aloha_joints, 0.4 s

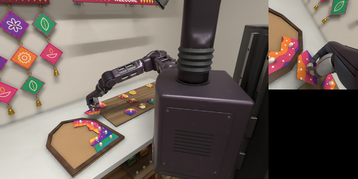R joints 96 78 -111 110 55 -45 50, 494 -336 821, 4 -1 -100, 100 -1 4, 3, tips 13 28 104, 13 50 105, 6 36 61, -8 34 54, -18 33 48. Torso joints 556. Base. Camera 89 328 1255, 23 -88 -40, -97 -24 -3
[1.672, 1.354, -1.944, 1.927, 0.960, -0.784, 0.870, 0.04, 0.013, 0.028, 0.104, 0.013, 0.050, 0.105, 0.006, 0.036, 0.061, -0.008, 0.034, 0.054, -0.018, 0.033, 0.048, 0.556, 0.000, 0.000, 0.000]

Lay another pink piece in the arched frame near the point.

[1.631, 1.046, -1.912, 1.704, 1.180, -0.656, 0.580, 0.00, 0.013, 0.029, 0.104, 0.013, 0.048, 0.105, 0.006, 0.036, 0.061, -0.008, 0.034, 0.054, -0.018, 0.033, 0.048, 0.556, 0.000, 0.000, 0.000]
